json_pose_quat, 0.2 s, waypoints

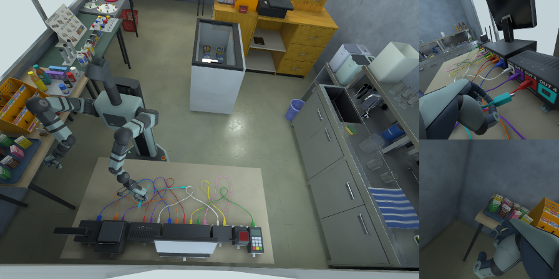R 459 -304 135, 42 0 -91, 0 -100 0, 22, tips 14 15 91, 13 63 92, 5 36 62, -8 34 56. L 555 273 79, 49 7 -87, 16 -99 1, 0, tips 15 -30 90, 16 -45 92, 5 -37 53, -9 -36 47. Base. Camera 848 599 1336, -56 2 -83, -14 98 12
{"right": {"position": [0.459, -0.304, 0.135], "rotation": [0.001, 0.977, 0.001, 0.213], "gripper": 0.022, "thumb": [0.014, 0.015, 0.091], "index": [0.013, 0.063, 0.092], "middle": [0.005, 0.036, 0.062], "ring": [-0.008, 0.034, 0.056]}, "left": {"position": [0.555, 0.273, 0.079], "rotation": [0.017, -0.963, -0.076, -0.257], "gripper": 0.000, "thumb": [0.015, -0.030, 0.090], "index": [0.016, -0.045, 0.092], "middle": [0.005, -0.037, 0.053], "ring": [-0.009, -0.036, 0.047]}, "base": [0.000, 0.000, 0.000]}

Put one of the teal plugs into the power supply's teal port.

{"right": {"position": [0.458, -0.305, 0.134], "index": [0.014, 0.062, 0.092], "middle": [0.005, 0.037, 0.062], "ring": [-0.008, 0.035, 0.054]}, "left": {"position": [0.574, 0.279, 0.047], "rotation": [0.026, -0.964, -0.101, -0.243], "thumb": [0.015, -0.034, 0.088], "index": [0.017, -0.039, 0.089], "middle": [0.005, -0.037, 0.054], "ring": [-0.008, -0.034, 0.048]}}
